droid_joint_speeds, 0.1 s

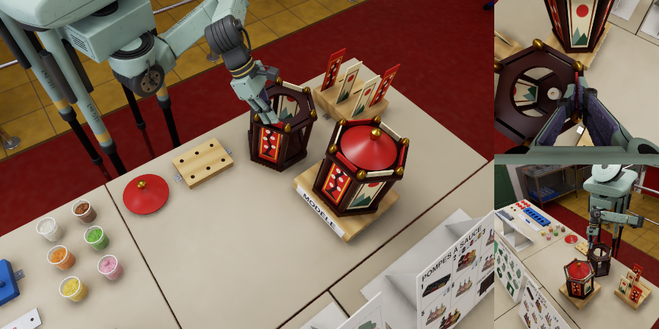R joints -86 101 55 134 87 92 -64, 621 106 223, 52 11 -85, 22 -98 1, 3. Torso joints 611. Base. Camera 929 -416 902, -32 44 -84, 79 61 2

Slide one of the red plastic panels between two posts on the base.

[0.00, 0.00, 0.00, 0.00, 0.00, 0.00, 0.00, 1.00, 0.000, 0.000, 0.000, 0.00]
